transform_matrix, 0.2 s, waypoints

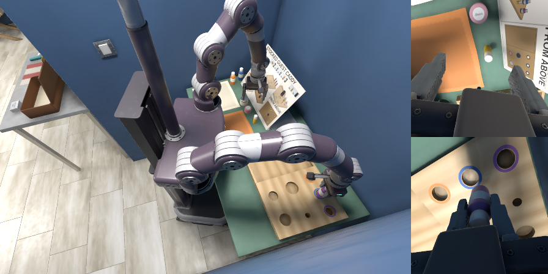R 586 -139 131, 11 1 -99, 10 -100 0, 32. L 289 329 181, 0 0 -100, 100 0 0, 94. Base. Camera 183 -449 973, -13 53 -84, 99 12 -7
right matrix: 0.990 0.095 0.106 0.586 0.094 -0.995 0.015 -0.139 0.107 -0.005 -0.994 0.131; gripper: 0.032
left matrix: -0.001 1.000 -0.005 0.289 1.000 0.001 0.003 0.329 0.003 -0.005 -1.000 0.181; gripper: 0.094
base: 0.000 0.000 0.000

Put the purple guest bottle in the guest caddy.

right matrix: 0.990 0.095 0.107 0.585 0.094 -0.995 0.015 -0.139 0.108 -0.005 -0.994 0.131; gripper: 0.026
left matrix: -0.001 1.000 -0.003 0.289 1.000 0.001 0.004 0.329 0.004 -0.003 -1.000 0.181
base: 0.031 0.016 -0.080
